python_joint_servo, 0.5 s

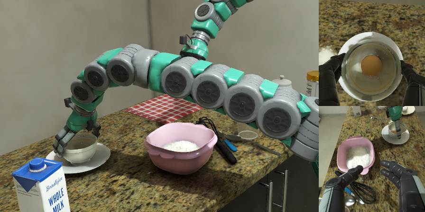R joints 18 3 4 25 35 22 0, 581 -200 204, 36 55 -75, 84 -55 0, 40, tips 0 -29 146, 12 28 147, -12 28 147. L joints -7 22 -4 4 14 24 67, 890 -55 60, 37 -28 -88, -61 -79 0, 113, tips 0 68 145, 12 -62 146, -12 -63 146. Camera 466 953 582, 15 -92 -36, -99 -14 -5
right.servo_j([0.313, 0.051, 0.072, 0.439, 0.617, 0.376, -0.007])
right.gripper.move(0.040)
right.move_thumb(0.000, -0.029, 0.146)
right.move_index(0.012, 0.028, 0.147)
right.move_middle(-0.012, 0.028, 0.147)
left.servo_j([-0.125, 0.388, -0.074, 0.064, 0.244, 0.422, 1.168])
left.gripper.move(0.113)
left.move_thumb(0.000, 0.068, 0.145)
left.move_index(0.012, -0.062, 0.146)
left.move_middle(-0.012, -0.063, 0.146)

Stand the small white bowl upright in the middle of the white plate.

left.servo_j([-0.125, 0.388, -0.074, 0.063, 0.243, 0.423, 1.169])
left.gripper.move(0.126)
left.move_thumb(0.000, 0.084, 0.140)
left.move_index(0.012, -0.082, 0.141)
left.move_middle(-0.012, -0.082, 0.141)
